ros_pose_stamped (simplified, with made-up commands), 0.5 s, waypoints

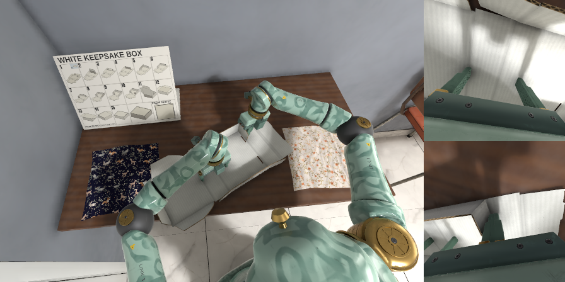R 622 -233 25, -1 20 -98, 7 -98 -20, 0. L 541 -39 15, 2 0 -100, 9 -100 0, 96. Base. Camera 270 90 764, 45 -21 -87, -46 -89 -2
right_pose: {position: {x: 0.6217, y: -0.2329, z: 0.0246}, orientation: {x: -0.994, y: -0.035, z: 0.003, w: 0.102}}
right_gripper: {position: 0.0000}
left_pose: {position: {x: 0.5408, y: -0.0386, z: 0.0147}, orientation: {x: -0.999, y: -0.043, z: -0.009, w: 0.000}}
left_gripper: {position: 0.0957}
base: {forward: 0.0000, left: 0.0000, turn_left: 0.000}

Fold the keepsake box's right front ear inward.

right_pose: {position: {x: 0.6212, y: -0.2246, z: 0.0231}, orientation: {x: -0.994, y: -0.035, z: 0.005, w: 0.103}}
left_pose: {position: {x: 0.5406, y: -0.0377, z: 0.0011}, orientation: {x: -0.999, y: -0.041, z: -0.008, w: 0.005}}
left_gripper: {position: 0.0959}
base: {forward: -0.0001, left: 0.0000, turn_left: 0.000}
